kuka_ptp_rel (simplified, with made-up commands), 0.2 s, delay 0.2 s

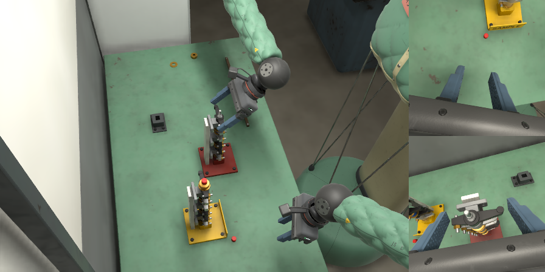R joints 76 33 -103 127 22 -90 -78, 661 -12 1011, 72 -1 -69, -2 -100 0, 94. L joints 99 74 -134 133 43 -47 -123, 564 349 940, 39 -15 -91, -35 -94 0, 40. Torso joints 821. Base. Camera 856 728 1981, -12 -56 -82, -98 20 0

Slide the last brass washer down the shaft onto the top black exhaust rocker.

R: PTP_REL {A1 0.42, A2 0.08, A3 0.46, A4 2.29, A5 0.67, A6 -2.10, A7 0.51}
